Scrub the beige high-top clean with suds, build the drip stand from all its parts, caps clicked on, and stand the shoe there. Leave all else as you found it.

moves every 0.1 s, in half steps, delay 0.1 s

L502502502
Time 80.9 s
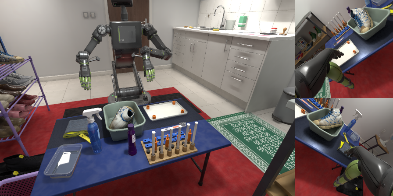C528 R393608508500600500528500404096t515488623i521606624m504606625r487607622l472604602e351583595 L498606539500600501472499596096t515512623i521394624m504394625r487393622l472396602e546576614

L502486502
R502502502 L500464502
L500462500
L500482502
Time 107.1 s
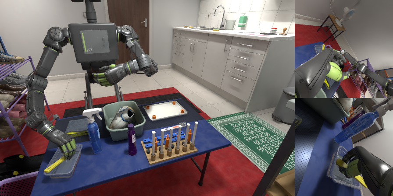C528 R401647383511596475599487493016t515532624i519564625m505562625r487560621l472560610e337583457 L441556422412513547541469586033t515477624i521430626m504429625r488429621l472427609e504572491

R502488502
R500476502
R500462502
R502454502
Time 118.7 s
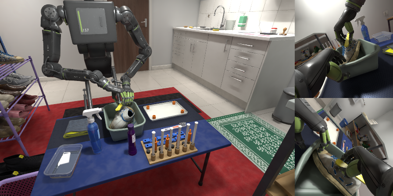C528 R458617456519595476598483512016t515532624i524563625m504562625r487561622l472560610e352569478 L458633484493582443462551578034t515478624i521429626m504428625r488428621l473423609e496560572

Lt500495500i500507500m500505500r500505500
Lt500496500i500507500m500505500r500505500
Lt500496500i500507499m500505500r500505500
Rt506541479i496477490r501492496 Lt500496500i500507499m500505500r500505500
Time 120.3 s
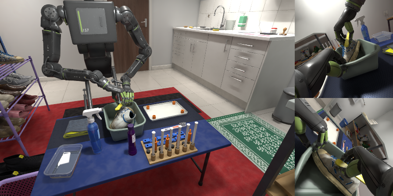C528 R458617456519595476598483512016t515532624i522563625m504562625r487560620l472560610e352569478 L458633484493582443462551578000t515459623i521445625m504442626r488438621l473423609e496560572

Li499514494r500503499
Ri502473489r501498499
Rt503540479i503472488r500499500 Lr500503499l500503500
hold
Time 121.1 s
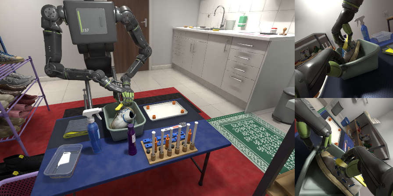C528 R460620463514596475599489511016t517532624i524564625m505562625r487560621l472560610e355571484 L458633484493582443463550578000t515459623i522445625m504442626r487439621l473424609e496560572

R509510530498504510500
R502486466
R498472420t502540479i496473488m500489495r501495498
R497474406
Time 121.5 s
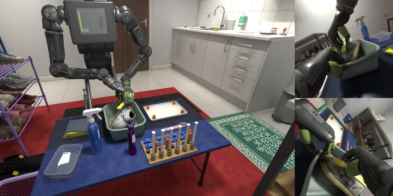C528 R460619461509596474599493509016t517532624i524564625m505562625r487560621l472560610e358572485 L458633484493582443463550578000t515459623i522445625m504442625r487439621l473424609e496560572

R500492450
R501518522
R504536578
R505538596 Lt504478490r501503499l499503500
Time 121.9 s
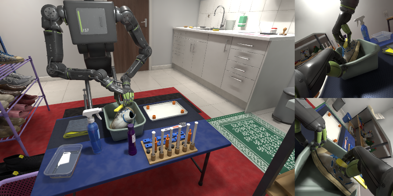C528 R460620457509596474599493509016t516533624i519565625m504562625r488559620l472560610e359570479 L458633484493582443463550578000t515459623i522445625m504442625r487439621l473424609e496560572

R505520554500500500500
R501492480
R498476422t502540479r501497499
R497474406
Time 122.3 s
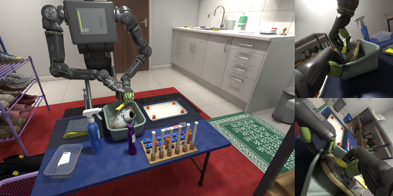C528 R461621461509596474599493509016t516533624i519565625m504562625r488559620l472560610e359572485 L458633484493582443463550578000t515459623i522446625m504442625r488439621l473425609e496560572

R499490448
R501516522
R502538578
R503542598
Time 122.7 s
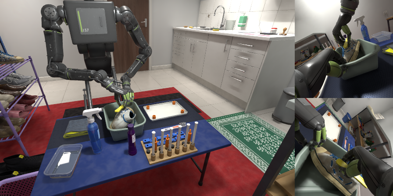C528 R461621459510596474599493509016t515533624i519564625m504562625r488560621l472560610e359571482 L458633484493582443463551578000t515459623i522446625m504442625r488439621l473425609e496560572

R501522558
R497494486
R496476428
R497474408
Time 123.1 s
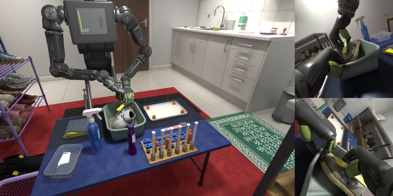C528 R460621458509596474599493509016t515533624i519564625m504563625r488561621l472560610e359570481 L458633484493582443463550578000t515459623i522446625m504442625r488439621l473425609e496560572

R500492450
R501520522
R502536578
R501540600
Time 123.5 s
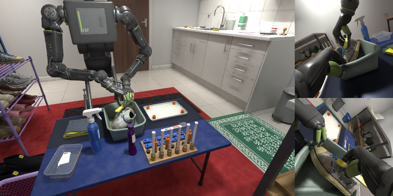C528 R461620456510596474599493509016t514533624i519564625m504562625r488560620l472560610e359569478 L458633484493582443463550578000t515459623i522446625m504442625r488439621l473425609e496560572

R501520564
R501488484 Lt505478490m501509496r500503499l499503500
R500474426
R497474408
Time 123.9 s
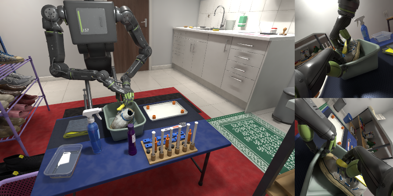C528 R461621458509596474599493509016t514533624i519564625m504563625r488561621l472560610e359570481 L458633484493582443463550578000t516459623i522446625m504443625r488439621l473425609e496560572

R500492450
R499522514t502539479i500472487m501488495r500497499
R502538576
R501540600
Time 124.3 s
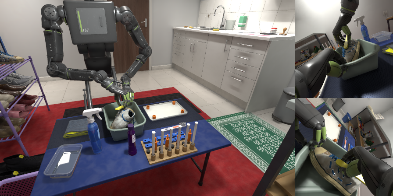C528 R461621456509596474599493509016t514532624i522563625m504562624r488561621l472560610e359569478 L458633484493582443463550578000t516459623i522446625m505443625r488439621l473425609e496560572

R501520566t506541479i497477490l501499499
R501486484
R498474424
R497474406t508541479i500476489r500494498l500499500
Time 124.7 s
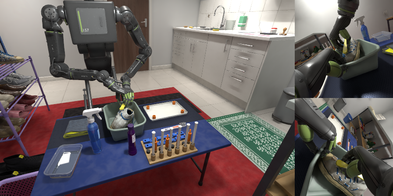C528 R461621458509596474599493509016t511532624i519562625m505563624r488563621l473560609e359570481 L458633485493582444463550578000t516459623i522446625m505443625r488440621l473425609e496560572

R500492450
R499522516
R502538576
R503538600t507542478i496478490m500490496r500496499
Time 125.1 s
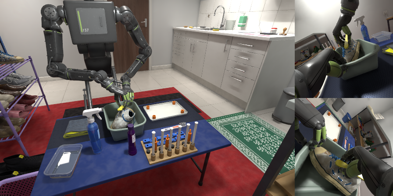C528 R461621456509596474599493509016t513531624i524562625m505562624r488562621l473559609e359569478 L458633484493582443463550578000t516460623i522446625m505443625r488440621l473425609e496560572

R499520568
R499488484
R498474424i500475489r500495499
R499474406
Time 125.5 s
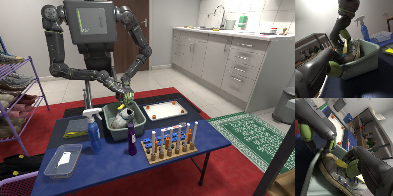C528 R461622461509596474599493509016t513532624i519563625m504562624r487561621l473559609e359572485 L458633485493582443463550578000t516460623i522446625m505443625r488440621l473425609e496560572

R500492450
R499522516i493479490r501493498
R500538576
R501540600
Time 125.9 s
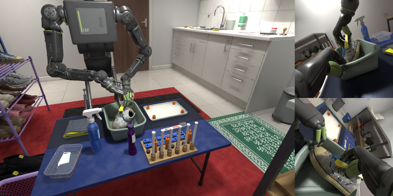C528 R461622458509596474599493509016t514531624i526561624m505562624r487562622l473559609e359571481 L458633485493582443463550578000t516460623i522446625m505443625r488440621l473425609e496560572

R501516560
R501488484t507543478i494478490r501492497
R500474424
R497476406
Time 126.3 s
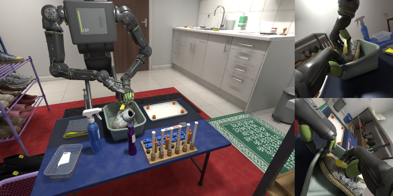C528 R461622461509596474599493509016t515531624i526561624m505562624r487562622l473559609e359572485 L458633484493582443463550578000t516460623i522446625m505443625r488440621l473425609e496560572

R500492450
R499520518
R502538576i493477489r500495498
R503538598
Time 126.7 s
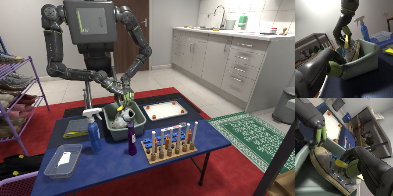C528 R461622457510596473599493509016t514530624i528560624m505561624r487561621l473559609e359570481 L458633485493582444463550578000t516460624i522446625m505443625r488440621l473426609e496560572

R501522568
R501488484t508545476
R498474426
R497472408t509545476i489478489r501493498
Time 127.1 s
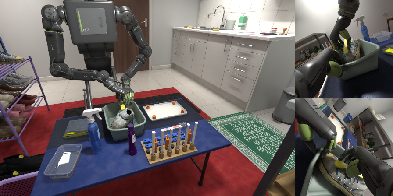C528 R461622460509596474599493509016t514529624i530559623m505561624r487562621l473559609e359572485 L458633485493582443463550578000t516460623i522446625m505443625r488440621l473426609e496560572

R500490450
R499522516
R502538576
R501538598
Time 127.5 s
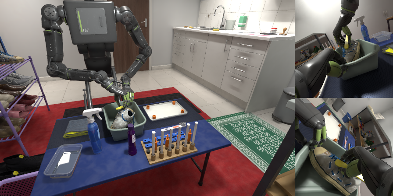C528 R461621456509596474599493509016t516530624i525561624m505561623r488560621l473559609e359569478 L458633484493582443463550578000t516460624i522446625m505443625r488440621l473426609e496560572

R499520568
R501486484
R498476426 Lt505478490i498514493r500503499l500503500
R497476408
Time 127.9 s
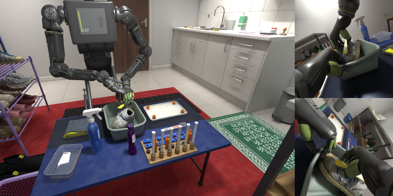C528 R461622458509596474599493509016t516530624i525561624m505561624r488560621l473559609e359570481 L458633484493582443463550578000t516460624i521446625m505443625r488440621l473426609e496560572

R500490450
R501520516i495474487m500492497
R501532554
R500524540
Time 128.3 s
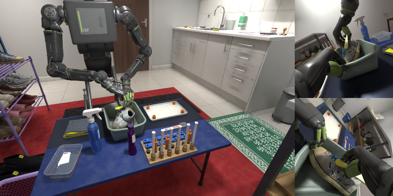C528 R461621456509596475599493510015t517531624i521563624m504561623r488559621l473559609e359569478 L458633484493582443463550578000t515460623i520446624m505443625r488440621l473426609e496560572

Rt505542477i500475489
R500510508
hold
R497510512500498496500t503541478i499472488
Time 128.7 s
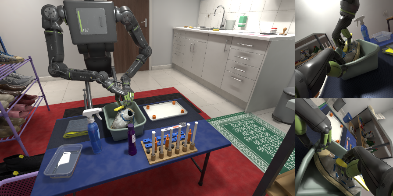C528 R461623458509596474599493509015t518532624i521565625m504561624r488558621l473559609e359570481 L458633484493582443463550578000t515460623i520446624m505443625r488440621l473426609e496560572

R489516525499494484500
R484522535501490476500
R478524539501488476500
R481516511501492482500t503540479i498471487m501490496 Li500513495m500508497r501504499l499502500
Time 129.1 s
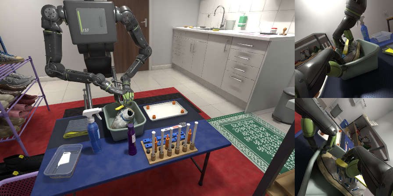C528 R459624464526593476596478516016t517533624i522565625m504562624r488560621l473559609e351570482 L458633484493582443463550578000t515460624i520446624m505443625r488440621l473426609e496560572

R486498461502496492500
R492484420
R497480404
R499494438t499538480i501471488m500489496 Lt505479491i500514494m500508496r500504498l498502500
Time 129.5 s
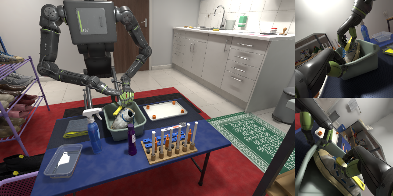C528 R458621455530593478595473517014t522535623i519566625m505562625r488558620l473559609e349567474 L458632484493582443463551578000t516459623i520445625m504443626r488440621l473426609e496560572

R501520514t499539478i501474490
R502532580
R501538604
R499520560
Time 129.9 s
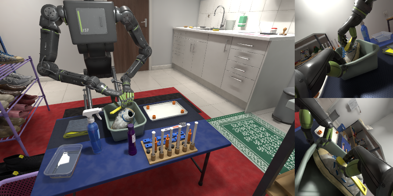C528 R457624458530593477595474517013t523536623i517567625m504562625r488557620l473559609e349567473 L458633484493582443463551578000t515460623i520446625m504443626r488440621l473426609e496560572

R497492486i503472489m500489495r500498500
R498478428
R502476410
R501492446r500496499
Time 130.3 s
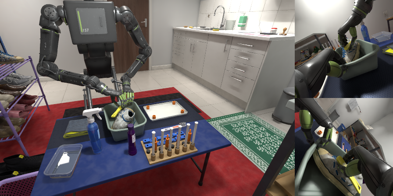C528 R458621454530593477595474517013t524536623i519567626m503562625r488557621l473559609e348567473 L458633484493582443463551578000t515460623i520446625m504443626r488440621l472426609e496560572

R503518522
R504532580
R503536604t497537479i501471488r500499500
R499520560
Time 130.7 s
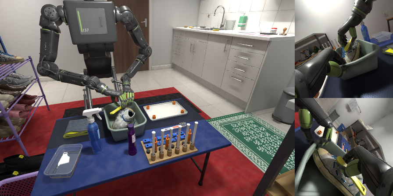C528 R457624458530593477595474517013t524536623i519567626m503562624r488556621l473559609e349567473 L458633484493582443463551578000t515460623i520446625m504443626r488440621l472426609e496560572

R497492484
R498478428t497540477i492474489r501494497
R500476410
R501492448t499542476m501490495r501491496
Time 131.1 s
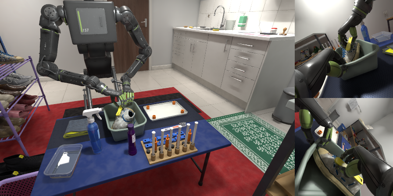C528 R458621454530593478595474517015t522533623i527565625m503562625r487560622l473559609e348566473 L458632484493582443463551578000t516460623i520446625m504443626r488440621l473426609e496560572

R505520520
R506536580
R501540604t500540477i496473489m501491497r501494498
R497522562
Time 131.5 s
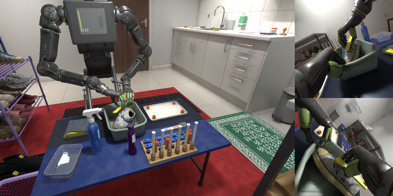C528 R458624458530593477595474517014t522534623i523566626m503562624r487558621l473559609e349566473 L458633484493582443463551578000t515460623i520446625m504443626r488440621l472426609e496560572

R497492486
R498476428
R500476410t499538478m502490496r501498499
R504492450
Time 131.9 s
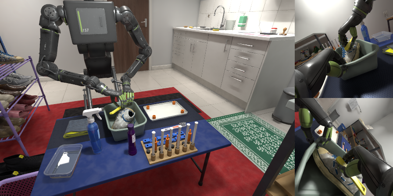C528 R457622453530593477595474517013t523536623i519567626m503561624r488555620l473559609e348566473 L458633484493582443463551578000t515460623i520446625m504443626r488440621l472426609e496560572

R505518524
R504536582t497538479m501491496r500497499
R501538602 Lt505480492i500514493r500503499l499503500
R499520560
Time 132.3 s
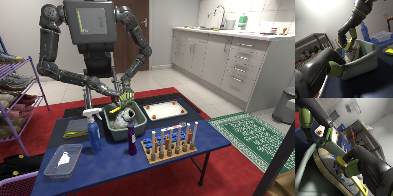C528 R458624461530593477595474517013t524536622i518567626m505562624r488555620l473559609e348568477 L458633484493582443463551578000t515460624i520446625m504443626r488440621l473426609e496560572

R497492486
R498476428t496537479i501471488r500499499
R500476410
R504492450i498470487r500497499
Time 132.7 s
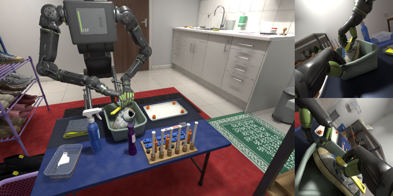C528 R457621450530593477595474517015t523534623i527565626m505562625r488559621l473559609e349564468 L458633484493582443463551578000t515460624i520446625m504443626r488440621l473427609e496560572

R503518522i493471487r501493497
R504534580t499541477i493473488m499491497
R503538604t501541477i497474489r501493497
R499520562i502475490r501496499
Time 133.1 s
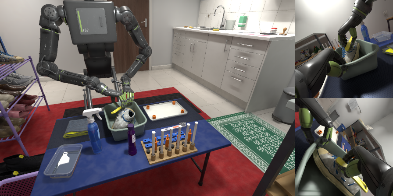C528 R458624461530593477595474517014t521535623i516566625m504562625r488556620l473559609e348568477 L458633484493582443463551578000t515460624i520446625m504443626r488440621l473427609e496560572

R497492486m501491496
R498476428t498538479i504473490m501490496
R502476410i500471488r500496498
R504492450
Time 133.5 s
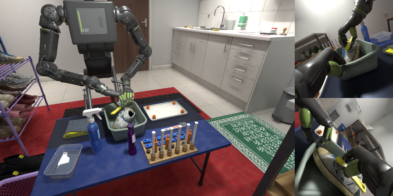C528 R457622453530593477595474517014t523535623i522567626m504562625r489557621l473559609e348566472 L458633484493582443463551578000t515460624i520446625m504443626r488440621l473427609e496560572

R503518522i497470487r500494497
R504536582
R501540604
R497522562
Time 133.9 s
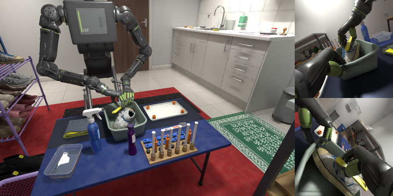C528 R458624460530593477595474517015t522534623i523566626m504562625r488558620l473559609e348568477 L458633484493582443463551578000t515460624i520446625m504443626r488440621l473427609e496560572

R497494488
R500478428t500540477r501495498
R502474410
R501492448
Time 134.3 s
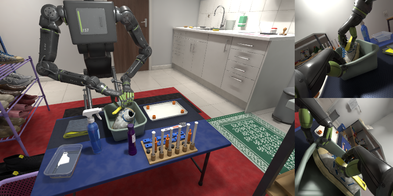C528 R457622453530593477595474517015t522534623i523566626m504562625r488558621l473559609e348566472 L458633484493582443463551578000t515460624i520446625m504443626r488440621l473427609e496560572

R503518524
R504534582 Lt504480492l498502500
R501538604
R497522562
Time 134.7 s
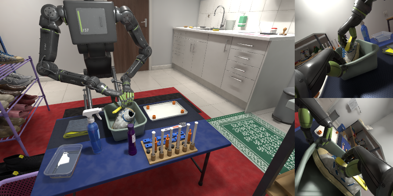C528 R458624458530593477595474517015t522534623i523566626m504562625r488558621l473559609e349566472 L458633484493582443463551578000t515460624i520446625m504443626r488440621l472427609e496560572

R497494488
R500476428
R502474410
R502492450
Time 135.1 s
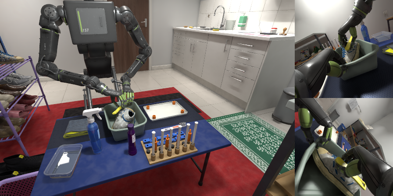C528 R457621453530593477595474517015t522534623i523566626m504562625r488558621l473559609e348566472 L458633484493582443463551578000t515460624i520446625m504443626r488440621l472427609e496560572

R503518524t501540477m501490496
R504536580
R503542604
R499524562
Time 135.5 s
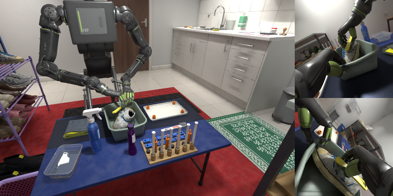C528 R458624458530593477595474517015t523534623i523566626m505562625r488558621l473559609e349566472 L458633484493582443463551578000t515460624i520446625m504443626r488440621l472427609e496560572

R497494488
R499478430
R500474410
R501492448
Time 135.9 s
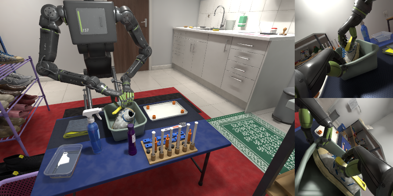C528 R457622453530593477595474517014t523534623i524566626m506562625r489558621l473559609e348566472 L458633484493582443463551578000t515460624i520445625m504443626r488440621l472427609e496560572

R503518524
R503528560t501540477m500491496
R502524544
hold
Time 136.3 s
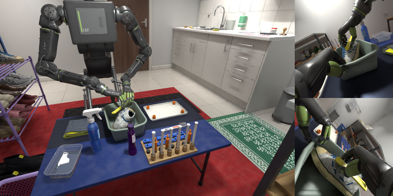C528 R458622455530592477595473517014t523534623i524566626m506562625r489557620l473559609e349565470 L458633484493582443463551578000t515460624i520445625m504443626r488440621l472427609e496560572

hold
R500512506
R501518526502500506500
R503526562505498516500
R506516548505496516500
